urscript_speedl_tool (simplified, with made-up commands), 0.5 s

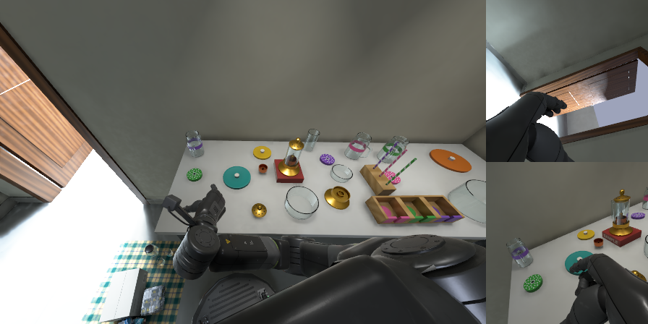R -135 459 271, -57 64 51, 66 0 75, 72, tips 15 -12 123, 15 105 124, 6 44 74, -10 40 66, -21 39 60. L -583 168 -56, -11 -18 98, 97 -24 6, 96, tips 15 12 123, 21 -106 124, 4 -106 125, -13 -107 122, -28 -104 102. Base. Head -20 46. Camera 614, 1 73 68, 100 -1 0

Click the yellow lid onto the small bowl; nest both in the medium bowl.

right: speedl(in_tool([-0.014, 0.160, 0.039, -0.05, -0.23, 0.07]), a=5)
right: rq_move(138)
right: set_thumb([0.001, 0.034, -0.001])
right: set_index([0.001, -0.051, -0.025])
right: set_middle([0.000, 0.000, 0.000])
right: set_ring([0.000, 0.000, 0.000])
right: set_little([0.000, 0.000, 0.000])
left: speedl(in_tool([0.000, 0.001, 0.000, 0.00, 0.00, 0.00]), a=5)
left: rq_move(0)
left: set_thumb([0.000, 0.000, 0.000])
left: set_index([0.000, 0.000, 0.000])
left: set_middle([0.000, 0.000, 0.000])
left: set_ring([0.000, 0.000, 0.000])
left: set_little([0.000, 0.000, 0.000])
set_base([0.000, 0.000, 0.000])
set_head([0.00, 0.00])
